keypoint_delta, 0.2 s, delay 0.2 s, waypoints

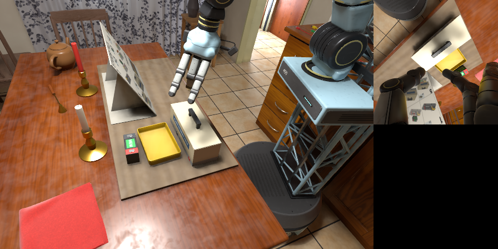R 51 396 634, -13 99 -5, -35 -9 -93, 41, tips 0 -38 176, 30 119 162, 0 26 178, -30 119 162. Camera 648, 5 68 73, 100 -7 0

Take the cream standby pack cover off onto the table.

R496519497539496421521495488t500508500i500505495m500499500r500505495
